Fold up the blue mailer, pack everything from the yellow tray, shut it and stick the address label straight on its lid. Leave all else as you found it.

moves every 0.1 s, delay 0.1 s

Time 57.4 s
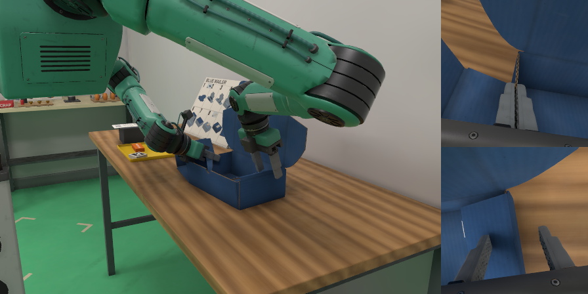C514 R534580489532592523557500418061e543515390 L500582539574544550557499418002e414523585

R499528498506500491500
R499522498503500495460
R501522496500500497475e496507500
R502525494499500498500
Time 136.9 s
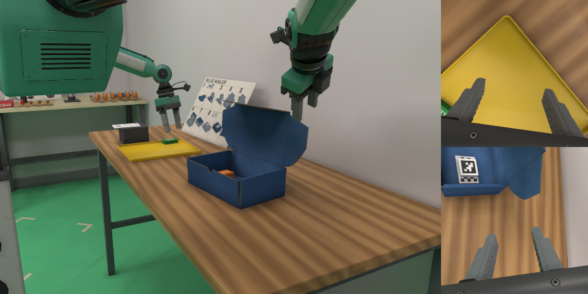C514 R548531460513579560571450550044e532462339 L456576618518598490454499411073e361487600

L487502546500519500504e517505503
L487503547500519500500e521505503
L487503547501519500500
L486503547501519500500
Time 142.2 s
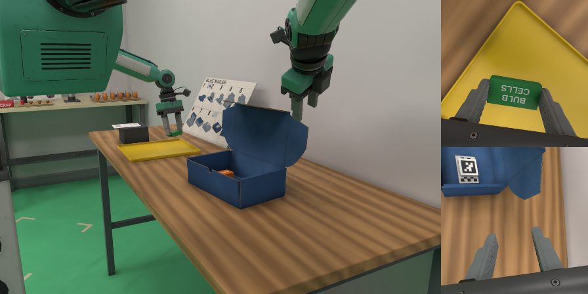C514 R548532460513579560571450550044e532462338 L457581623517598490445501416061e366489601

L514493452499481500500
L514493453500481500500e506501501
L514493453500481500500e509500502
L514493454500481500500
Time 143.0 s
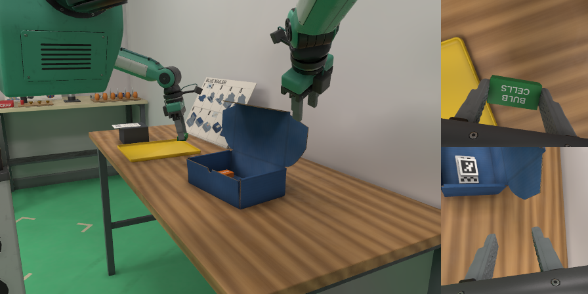C514 R548531460513579560571450550044e532462338 L470575580520598502503501400061e374494601

L514493454500481500500
L514494453500481499500
L517494452500482499500e540518494
L520494452500484500500e547519491
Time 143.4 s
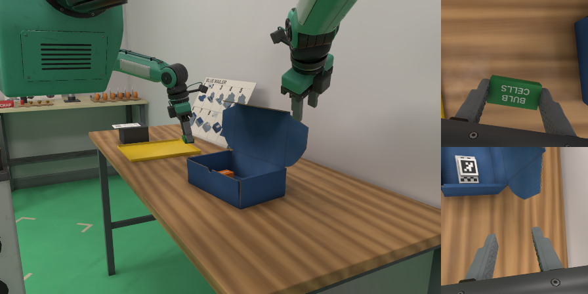C514 R548532460513579560571450550044e532462338 L476573562520598507528501404061e383500600

L524495452500488500500e551520487
L528497453500491500500e553521483
L531497454500493500500e555519479
L531497455500495499500e552517476
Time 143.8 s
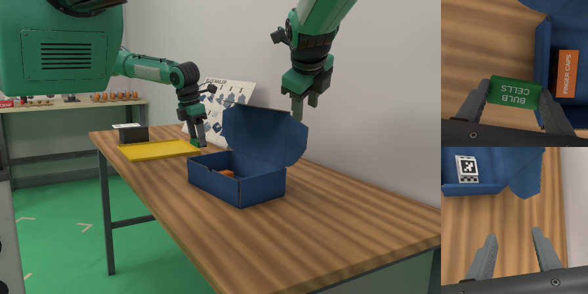C514 R548532460513579560571450550044e532462339 L488571539518598510547501412061e411510592

L532497455500496499500e551515473
L531498456500496499500e549513470
L532498455499496499500e548511467
L532499456500496500500e545510464
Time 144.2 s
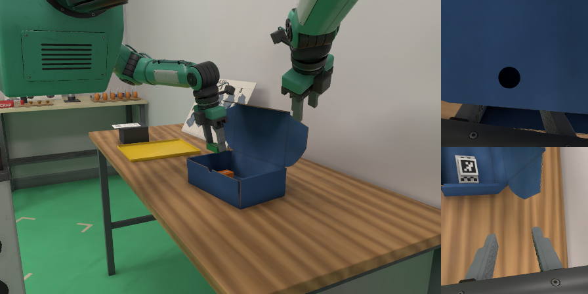C514 R548532460513579560571450550044e532462338 L502570519517598512553501415061e432516580

L531502457500496500500e542509462
L529508460500496499500e536509463
L520526475e519514472
L510542490e503518481
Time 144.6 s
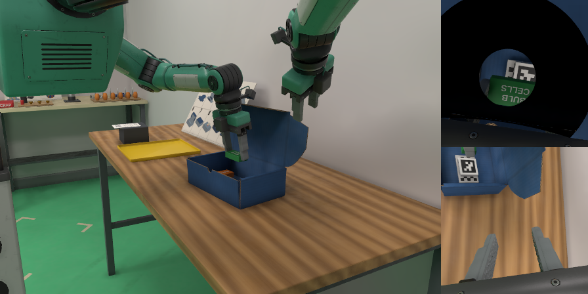C514 R548532460513579560571450550044e532462338 L514572503516598513558501419061e445519567

L502541499499500499500e496516489
L499529502
L498515501
L498504500
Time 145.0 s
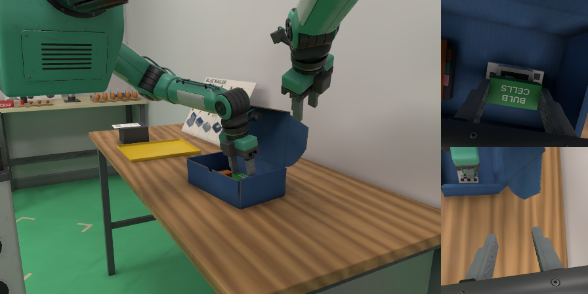C514 R548532460513579560571450550044e532462339 L517589500517598512559500419061e445526562

hold
hold
hold
hold
L499499502
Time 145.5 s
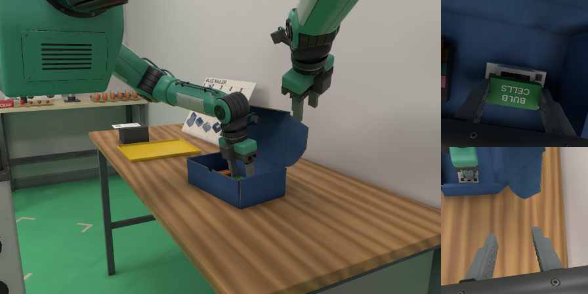C514 R548532460513579560571450550044e532462338 L517589500517598512559500419061e445526562

hold
hold
L499499501
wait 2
R505501510498499507497 L499499500500500500515
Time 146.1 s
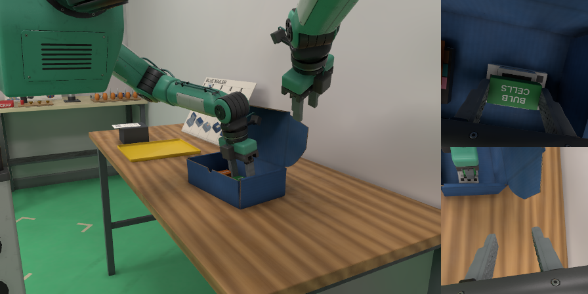C514 R548532460513579560571450550044e532462339 L517589500517598512559500419061e445526562

R511504520495498514494 L498495500500500500510
R515505526494498517500 L497476500
R514505526494499517491 L494458501
R512503524494499516500 L485459511500503500500e496482520
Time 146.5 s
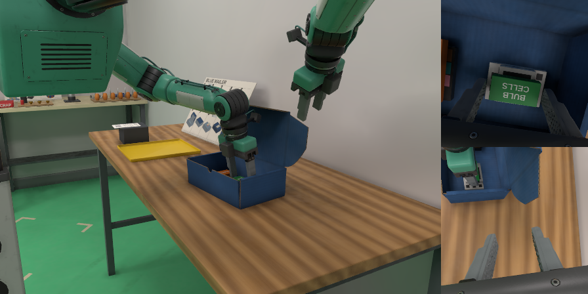C514 R554534468495584555578469555035e542459354 L517582500517598512559500419071e445523564

R512503524494499516497 L476470524500506501500e484482530
R512504525494499517500 L470484537499509501500e470485536
R511506526495499516500 L468494543499510501500e461487537
R504515527496499513500 L467498544499511502500e457487536
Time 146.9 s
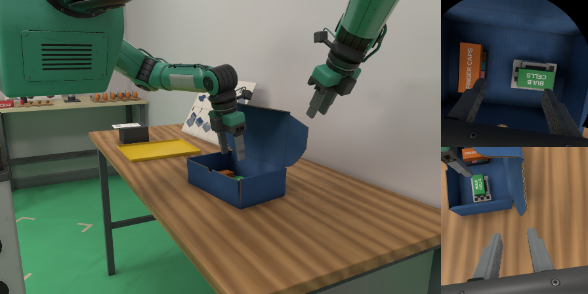C514 R560536479472584547581495558032e549462371 L507571512517598510550500413071e433516579

R497523525497499510500 L467498543499511502500e455485533
R495516515 L467498543499511501500e453483531
R497504504499500501503 L467498543499511501500
L467497543499511501500
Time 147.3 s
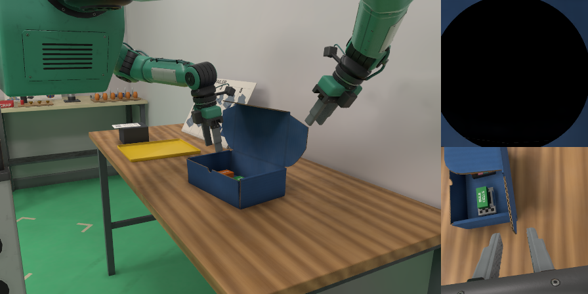C514 R560543488462582543581507559032e552466381 L495571529517598506536499407071e418511590

R499499499500500500495 L469495543499511500496
L478492538498514499500
L488488532498517497496
L498485525497518495500
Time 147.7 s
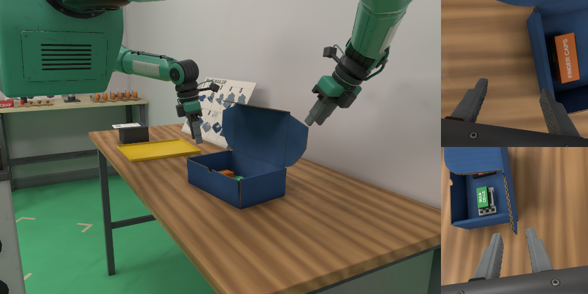C514 R560542487461582543581507559030e552466382 L482568549519598500515497401063e392500600

L504484517497517495495e484483506
L508482513497517494500
L510482510497517494495
L511482510496517494500
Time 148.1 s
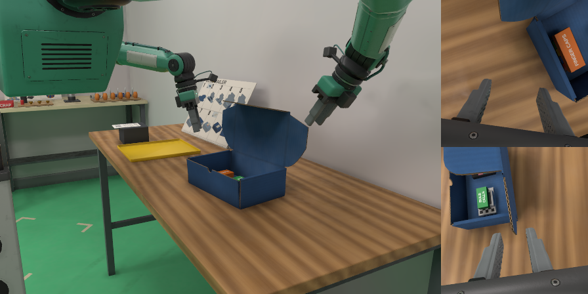C514 R560543487461582543581507559030e552466382 L485561557526596489488492401053e386494602

L511481510496517493495
L511482510496517493500
L511482509496517493495
L512481509496518493500
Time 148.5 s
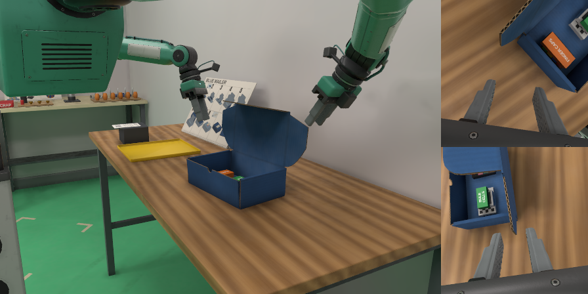C514 R560543488461582543581507559030e552466382 L490554561531592476463489408043e384491602

L511482509497518493495
L512482509497517493500
L511482508497517494495
L511482508496517494500
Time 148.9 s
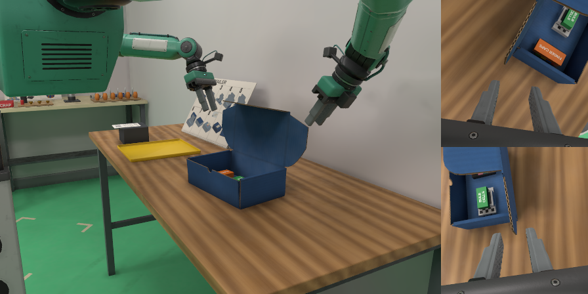C514 R560543488461582543581507559030e552466382 L494547565532588465441490420038e385491603

L512484507496517493497
L514496501497514494500
L514508494498511496500
L509509493499506498500e514505498
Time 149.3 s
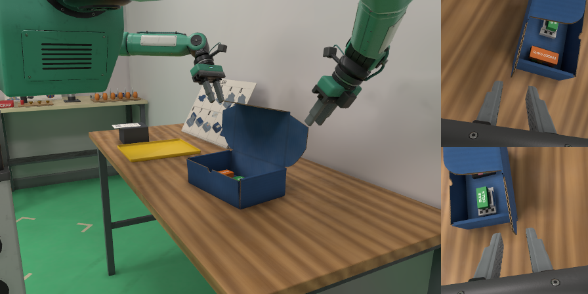C514 R560543488461582543581507559030e552466382 L500542568530583453423492437030e390492602

L502503497500502499500
hold
L498499499
hold
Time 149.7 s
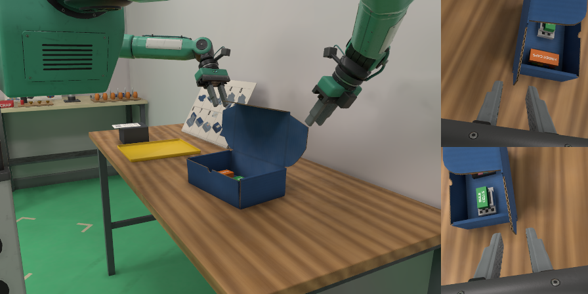C514 R560543487461582543581507559030e552466382 L503544566529582450419493442030e393493602

hold
L500500499
R500499500 L500499498
hold
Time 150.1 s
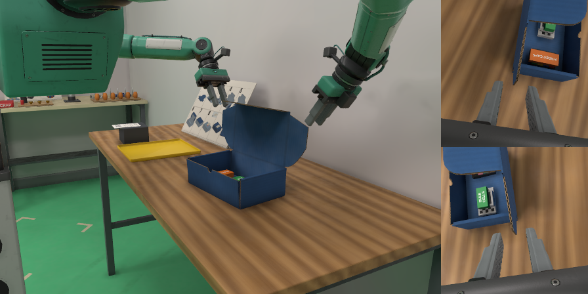C514 R560543487461582543581507559030e552466382 L503544566529582450419493441030e393493602

L499499499
hold
hold
R493513505500500500497e502506510 L505513489500500500496
R487526510501499500486e504511516 L510525480500500500486
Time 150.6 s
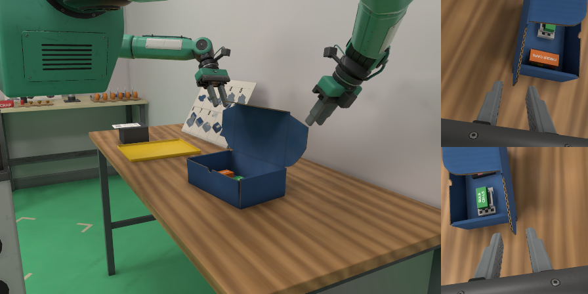C514 R560543488461582543581507559029e552466382 L503545566529582451419493441030e393493602

R487528511 L510527480
R491519508 L508519487
R494509504 L503510492
R497501501500500499500
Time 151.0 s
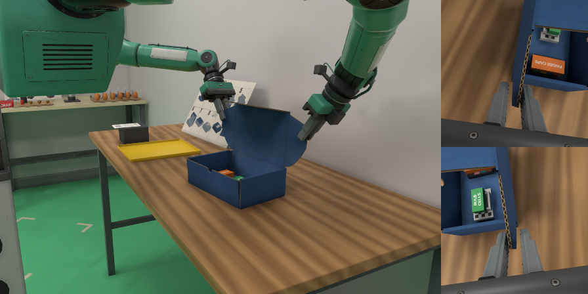C514 R556554492461581543580507560016e553471387 L507555558529582450419493441016e399499600

hold
R499498499500500500484 L498499500500501499484
hold
L500499500500500500500
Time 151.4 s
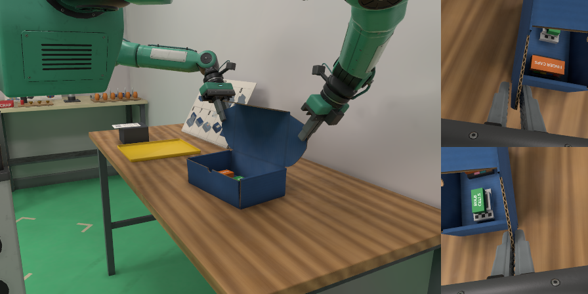C514 R555554492461582543580507560003e553471387 L507555558529582450419494442004e399499599

hold
R499499499500501500500 L499499499501498500500
R496499498500508499500 L496499497501492500500
R493499496499515499500 L493499495502485500500
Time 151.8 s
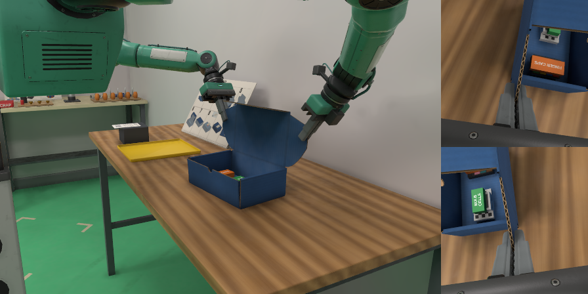C514 R555554492462582543581507558002e553471387 L507555558530582451420493440002e399499599

R491499495499518499500 L492499493502482500500
R491499495499519499500e498482493 L493499492502482500500
R491499496499518499500e499481497 L494499493501482500500e491495502
R491499497499518498500e499487497 L495500492501481500500e494494501
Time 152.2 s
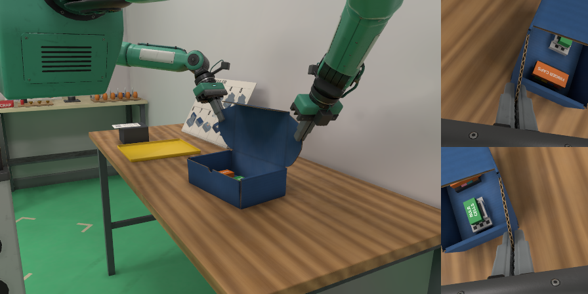C514 R552553490477582552594505534002e552465382 L504555556542582462439495421002e392498601

R491500497499519498500e499490498 L495500492502481500500e496499499
R490501496499519498500e499494499 L494500490502482500500e497505499
R490500498500518498500e500501498 L495500491502482499500
R489500498500518498500e499516493 L495501491502482499500
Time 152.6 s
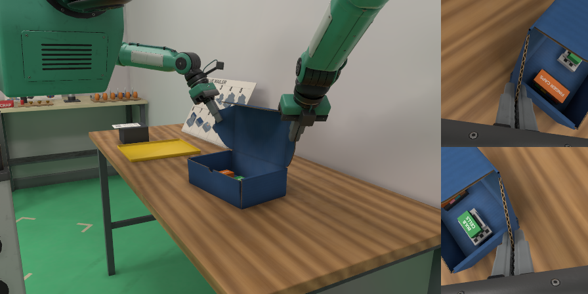C514 R548553489494583556600503507002e551460380 L502555552552583477463497407002e388497601

R489501499500519498500e500523492 L496501490502481499500
R489501499501519498500 L496501489502482499500
R490501501501519498500 L497502490502482498500
R489502501502518498500 L497503490502482498500
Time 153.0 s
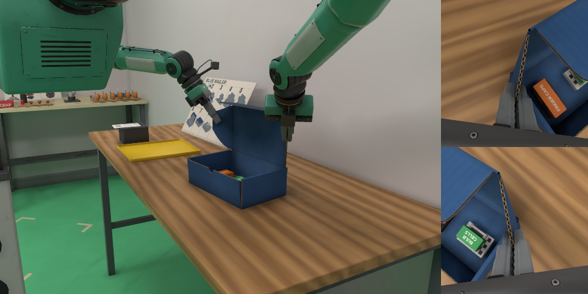C514 R544554489513582556598500479002e551468376 L501555548558582495491500400002e389501599

R489501501502518498500 L497502490502482497500
R489501501503518498500e501520511 L497502489502482497500
R489501502503518498500 L498503489501483497500
R489501502503518498500 L498503489501483497500
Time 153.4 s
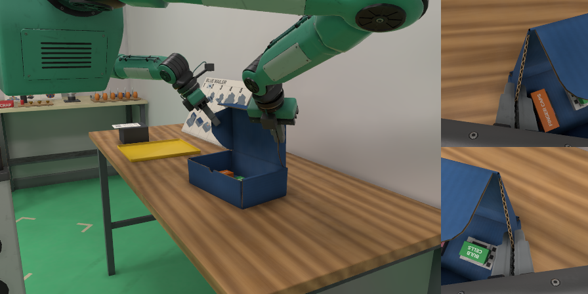C514 R539555489533578553586497449002e551481379 L500556543561578516522502403002e394513594

R489501503503517498500 L498503490501483496500
R489502503504517498500 L498504489502483496500
R489502503505517498500 L499504489502483495500
R490502503505517497500e499520525 L499504489501483495500e520521482
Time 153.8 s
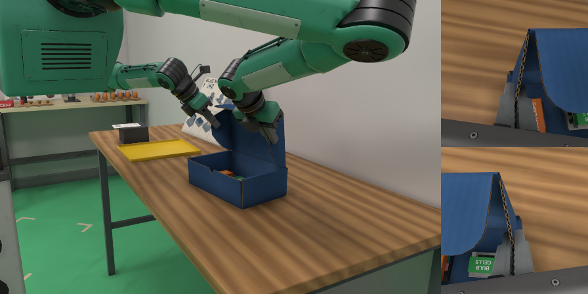C514 R535556491550574546569498428002e550492387 L499557539559573533547502412002e402523587

R490502503505517498500e498519527 L500504490501483495500e520520482
R490502504505516498500e496521526 L500505490501484494500e518520480
R490504503506514496500e494523522 L498506490502486493500
R490506501507512494500e493523518 L497508490504489491500
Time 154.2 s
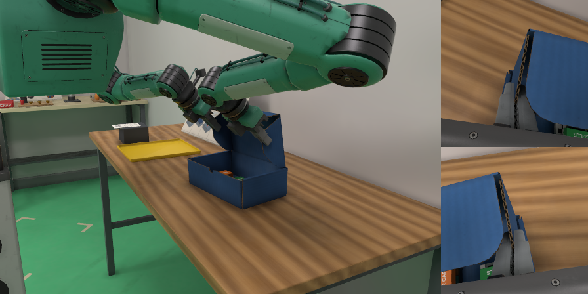C514 R532557492564567538549503413002e548501398 L499558536556567549568497427002e409532579

R489508497509506490500e492522510 L494511491507494489500
R489511494510501487500e491522504 L491514492510498487500
R489513493510499486500e491521503 L490515493511500486500
R489514494510499485500e490522504 L490516493511501486500
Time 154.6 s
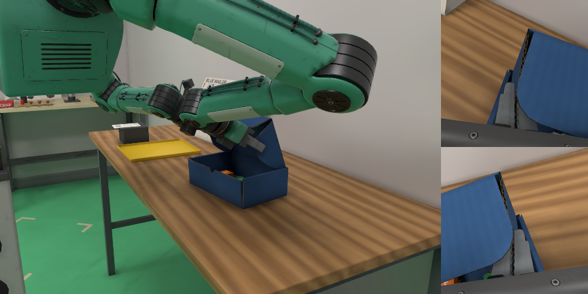C514 R528561490575551542544508411002e546508400 L497562533563551559571492430002e407536575

R490514495510499485500e489522506 L491517494511501486500
R491515495510500486500e488522505 L492518494511500486500
R492516496510499485500e483529498 L493519495511500486500
R493515496509499486500e480532490 L494518496510500488500
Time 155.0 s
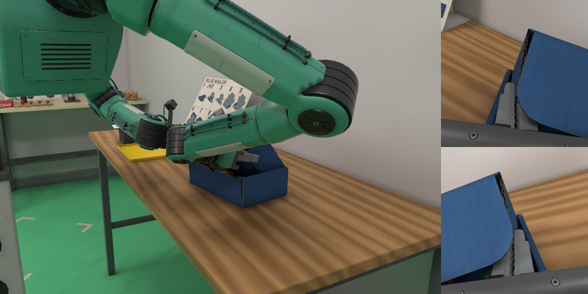C514 R525568488585521548547512412002e539522402 L494569530573521565568487428002e403542571

R495509497505499492500e486521491 L496512497507500493500
R497503499
hold
hold
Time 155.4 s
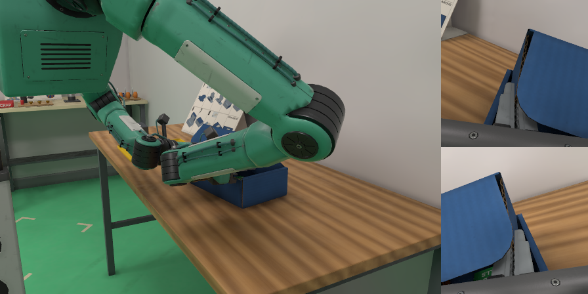C514 R524571487586512549548513413002e535528400 L493572530574512566567486427002e403543569

R498500500499499501524
hold
hold
R499500500499499500500 L499503500
R494499496e497504493
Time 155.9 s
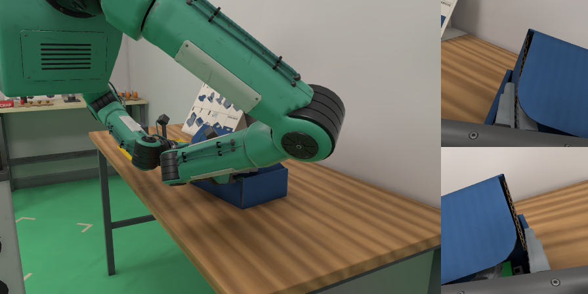C514 R524571487586513550548513413027e535528400 L493572529574512566567487427002e403544569

R484497487e489514482
R471495479e479524472
R461493475e470530468
R459490477498499501496e468528468
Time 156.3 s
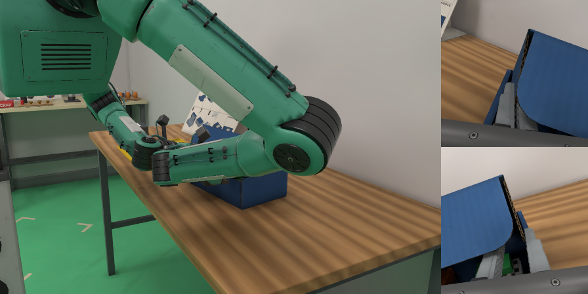C514 R517570483586513550549513414026e530533392 L493572529574511566567486427002e403544569

R462486482495498502500e472522472
R473481492492496504493e480513477
R488478505489493506500e491503485
R499476514487492507494
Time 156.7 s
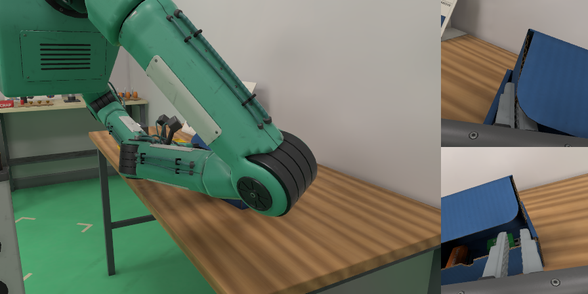C514 R501563476582522552552508415016e518543379 L493572529574511566567486427002e403544569

R503476517487493509500
R506478519488495511500
R509479521488497514500
R510481522488499515500e515492530
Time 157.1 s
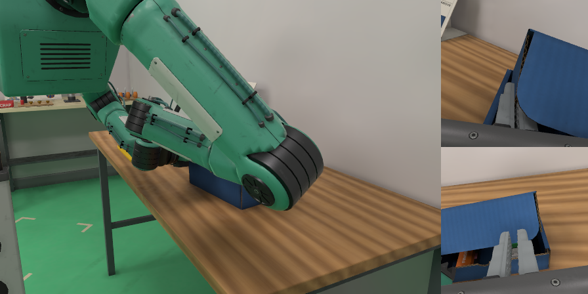C514 R503555482573541554559500419009e522540383 L493572529574511566567486427002e403544569

R511482522489500514500e514491533
R512482523489500515491e512491532
R512485522489500515500e509491531
R513491522489500515500e507492528
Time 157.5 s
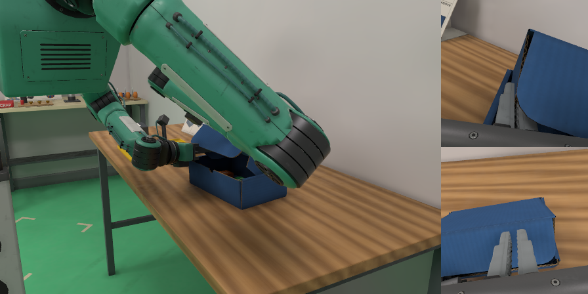C514 R508547492561565545560500420000e527537396 L493572529574511566567486427002e403544569

R515499523489500515500e505493524
R517506522489500515500e504494521
R517511521489500515500
R509514514489500515500
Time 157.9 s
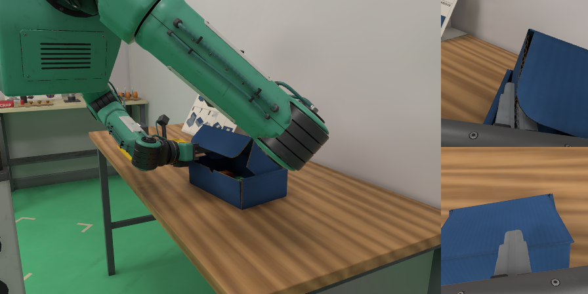C514 R516546503542585531560500420000e530533410 L493572529574511566567486427002e403544569

R498516505490500515500e499499512
R493513499492500511500e502497506 L499502500499500502524
R496505498496500505500e502497502
R498500498e501499500
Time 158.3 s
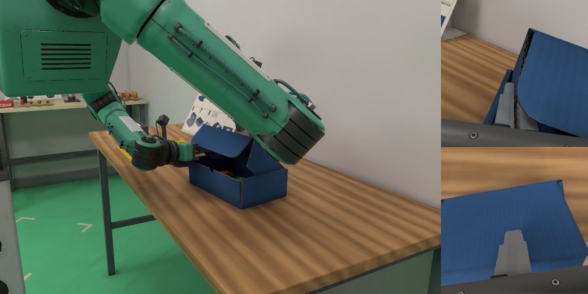C514 R516552506526595519560500420000e530533413 L493572529574512566567486427013e403544569

hold
L494499496
R499500499 L484497490
L475496481e478514487
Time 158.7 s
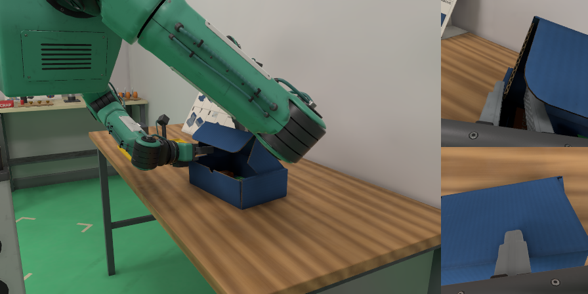C514 R516552506525595518560500420000e530532413 L492573529574513566567487427026e402544569

L469495474e464523477
L466493470500500500503e457526469
L467490468e456525465
L479483470501500500482e471519468
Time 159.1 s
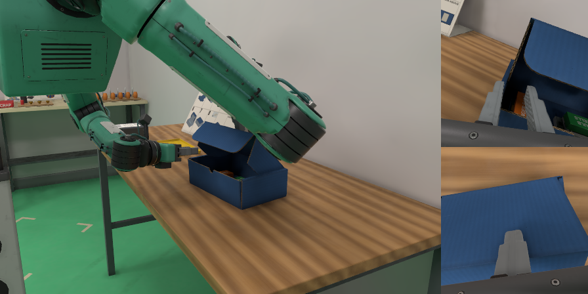C514 R516552506525595518560500420000e530532413 L478570517574514566567487427029e384555556

L501472475501502501500
L517471484500505504479
L521481493499508508500
L518490499499511511500
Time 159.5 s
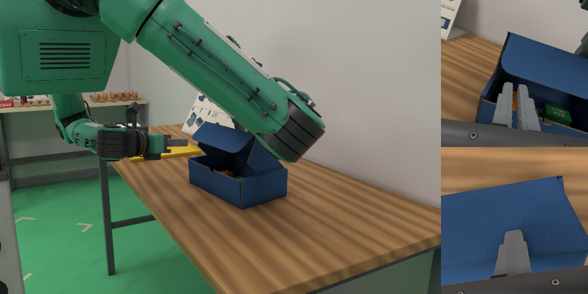C514 R516552506525595518560500420000e530532413 L479560509576517562564490424006e386557552

L516494502499512512500
L515496503498512511494
L515497502498513511500e511486523
L511497501499510509500e511488519
